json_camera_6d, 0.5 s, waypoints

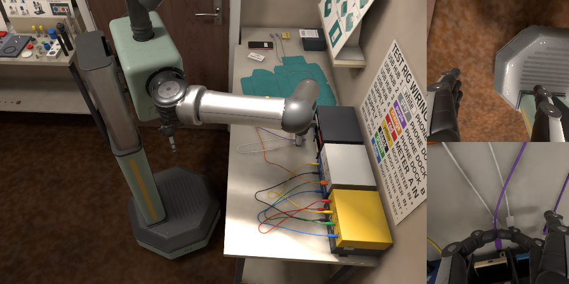R 359 -10 1319, 9 56 82, 15 -83 54, 0, tips 0 -11 129, 23 85 141, 0 5 131, -23 92 137. L -253 -5 1819, 2 62 79, 36 73 -58, 126, tips 0 76 145, 23 -74 147, 0 -74 147, -23 -74 147. Base. Camera 1891, -2 -62 -79
{"right": {"position": [0.359, -0.010, 1.319], "rotation": [-0.985, -0.071, 0.156, 0.146, -0.827, 0.543], "gripper": 0.000, "thumb": [0.000, -0.011, 0.129], "index": [0.023, 0.085, 0.141], "middle": [0.000, 0.005, 0.131], "ring": [-0.023, 0.092, 0.137]}, "left": {"position": [-0.253, -0.005, 1.819], "rotation": [0.932, -0.297, 0.209, 0.363, 0.730, -0.580], "gripper": 0.126, "thumb": [0.000, 0.076, 0.145], "index": [0.023, -0.074, 0.147], "middle": [0.000, -0.074, 0.147], "ring": [-0.023, -0.074, 0.147]}, "base": [0.000, 0.000, 0.000]}

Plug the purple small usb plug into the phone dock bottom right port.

{"right": {"position": [0.383, 0.014, 1.305], "rotation": [-0.993, -0.046, 0.105, 0.097, -0.823, 0.559], "gripper": 0.000, "thumb": [0.000, -0.008, 0.128], "index": [0.023, 0.083, 0.143], "middle": [0.000, 0.001, 0.128], "ring": [-0.023, 0.087, 0.141]}, "left": {"position": [-0.253, -0.006, 1.819], "rotation": [0.932, -0.297, 0.209, 0.363, 0.730, -0.579], "gripper": 0.126, "thumb": [0.000, 0.076, 0.145], "index": [0.023, -0.074, 0.147], "middle": [0.000, -0.074, 0.147], "ring": [-0.023, -0.074, 0.147]}, "base": [0.000, 0.000, 0.000]}
